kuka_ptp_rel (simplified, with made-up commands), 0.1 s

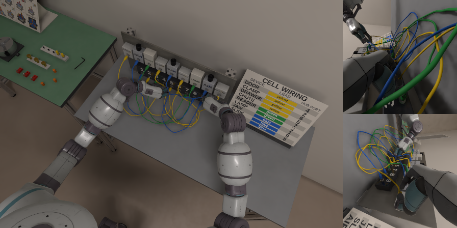R joints 75 34 -32 91 67 -57 -79, 919 -172 212, 78 0 -62, 0 100 0, 6, tips 24 39 133, 27 77 135, 9 54 93. L joints 61 21 -18 86 59 -59 -96, 922 155 81, 79 -2 -62, 2 100 -2, 6, tips 24 -39 133, 26 -77 135, 9 -54 93. Torso joints 442. Base. Camera 300 -236 1279, 37 20 -91, 46 -89 0

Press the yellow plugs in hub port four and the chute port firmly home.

R: PTP_REL {A1 0.02, A2 -0.04, A3 -0.02, A4 -0.05, A5 -0.03, A6 -0.01, A7 -0.01}
R: GRIP(6.3)
L: PTP_REL {A1 0.01, A2 0.00, A3 0.01, A4 -0.07, A5 0.05, A6 0.01, A7 -0.06}
